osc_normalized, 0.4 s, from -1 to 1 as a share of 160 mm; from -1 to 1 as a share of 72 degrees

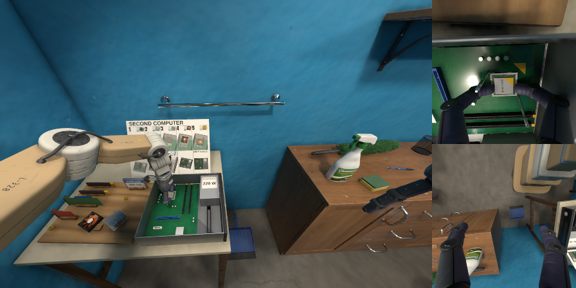R 300 -365 1109, 0 0 -100, 0 100 0, 126, tips 0 -74 146, 0 74 147. L 471 263 792, 1 0 -100, 99 17 1, 31, tips 0 25 130, 0 -23 131. Base. Camera 107 9 1394, 79 9 -61, 11 -99 0

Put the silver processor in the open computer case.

[0.000, 0.000, 0.000, 0.000, 0.000, 0.000, -1.00, 0.000, 0.000, 0.000, 0.000, 0.000, 0.000, 0.000, 0.000, 0.000, 0.000, 0.000, 0.000, 0.48, 0.000, 0.030, 0.008, 0.000, -0.041, 0.013, 0.000, 0.000, 0.000]
